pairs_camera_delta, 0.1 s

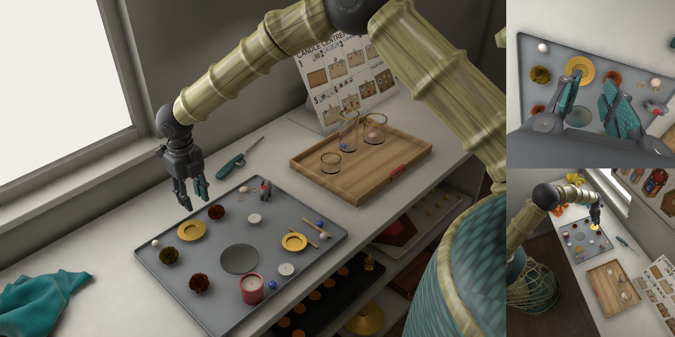R -155 73 1175, 10 79 61, 75 -46 48, 39. Base. Camera 876, -8 -79 -61

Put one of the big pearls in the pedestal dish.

position x=-41 y=+35 z=-9 rotation rx=+0.0 ry=-0.2 rz=+0.3 | base forward=+0 left=+0 turn_left=+0.0
